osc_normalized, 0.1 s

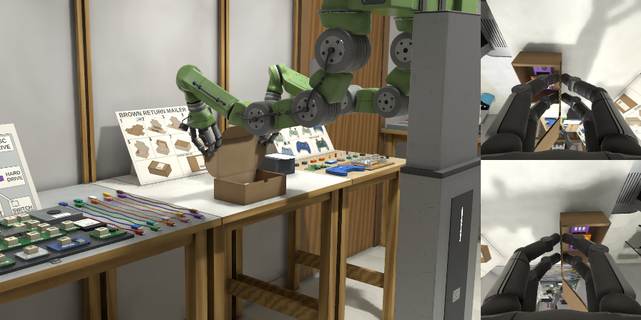R 616 -112 172, 1 36 -93, -100 1 -1, 0, tips 19 -7 147, 18 9 147, -18 9 147, -18 -7 147. L 616 152 174, 1 -36 -93, 100 1 1, 0, tips 18 6 147, 18 -9 146, -18 -8 147, -18 7 147. Base. Camera -772 1524 500, 66 -73 -18, -74 -67 0

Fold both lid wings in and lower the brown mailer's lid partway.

[-0.011, 0.003, 0.000, 0.000, 0.001, -0.089, 1.00, 0.000, 0.060, -0.050, 0.000, -0.076, -0.075, 0.000, -0.074, -0.076, 0.000, 0.074, -0.077, -0.011, -0.003, 0.000, 0.000, 0.001, 0.089, 1.00, 0.000, -0.058, -0.048, 0.000, 0.080, -0.074, 0.000, 0.077, -0.077, 0.000, -0.076, -0.075, 0.000, 0.000, 0.000]
